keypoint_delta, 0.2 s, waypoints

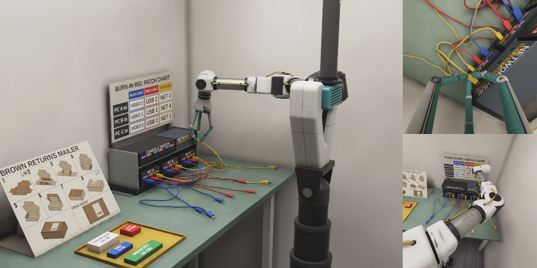R -15 635 2389, -13 99 10, -92 -15 35, 10, tips 0 -11 201, 13 4 201, -9 2 201. Base. Camera 781, 0 25 97, 100 0 0

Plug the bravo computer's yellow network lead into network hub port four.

R499499500489498504507501497t500523490i482504494m509505496 B500500500
